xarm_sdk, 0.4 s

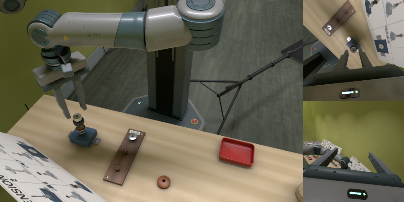R 520 -172 1388, 69 72 -7, 72 -69 0, 128. L 627 15 937, 0 0 -100, 92 -38 0, 42. Camera 989 467 1463, -64 -34 -69, -45 89 -2
right.set_servo_cartesian([520.0, -172.2, 1388.3, -176.2, -85.9, 42.3])
right.set_gripper_position(850)
left.set_servo_cartesian([627.4, 15.5, 937.2, -179.8, -0.1, 67.5])
left.set_gripper_position(279)

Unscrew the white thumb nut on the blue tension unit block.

right.set_servo_cartesian([520.0, -172.2, 1388.4, -177.0, -85.9, 43.1])
left.set_servo_cartesian([627.8, 15.6, 917.8, -179.7, -0.1, 8.4])
